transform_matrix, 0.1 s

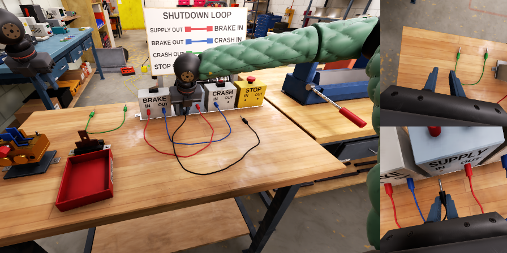R 737 -194 71, 33 -2 -94, -9 -100 -1, 13. L 879 270 181, 32 -6 -95, -17 -98 0, 27. Camera 146 -27 441, 77 -25 -59, -31 -95 0
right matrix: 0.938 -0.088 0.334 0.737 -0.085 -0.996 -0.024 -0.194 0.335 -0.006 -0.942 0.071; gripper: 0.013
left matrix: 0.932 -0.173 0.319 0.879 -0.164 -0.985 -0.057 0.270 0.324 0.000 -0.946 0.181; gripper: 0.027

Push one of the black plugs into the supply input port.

right matrix: 0.938 -0.089 0.335 0.746 -0.085 -0.996 -0.026 -0.203 0.336 -0.004 -0.942 0.060; gripper: 0.000
left matrix: 0.932 -0.173 0.318 0.879 -0.164 -0.985 -0.057 0.270 0.323 0.002 -0.946 0.181
